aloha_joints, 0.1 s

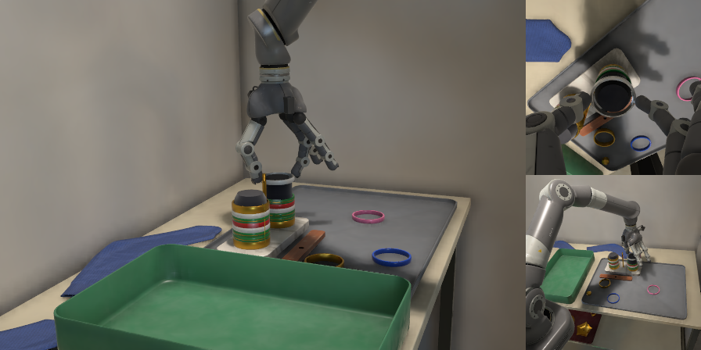R joints -16 55 -35 77 15 68 71, 715 -62 137, 0 -1 -100, -43 -90 1, 65, tips 0 -45 176, 30 111 167, 0 43 178, -30 111 168. Torso joints 774. Camera -20 888 433, 61 -75 -25, -78 -63 -2
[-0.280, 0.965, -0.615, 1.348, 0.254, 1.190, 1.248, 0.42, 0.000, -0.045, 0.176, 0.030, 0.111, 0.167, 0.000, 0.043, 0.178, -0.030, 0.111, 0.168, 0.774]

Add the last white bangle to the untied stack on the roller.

[-0.273, 0.994, -0.601, 1.350, 0.281, 1.152, 1.253, 0.33, 0.000, -0.043, 0.176, 0.030, 0.110, 0.168, 0.000, 0.038, 0.177, -0.030, 0.111, 0.168, 0.774]
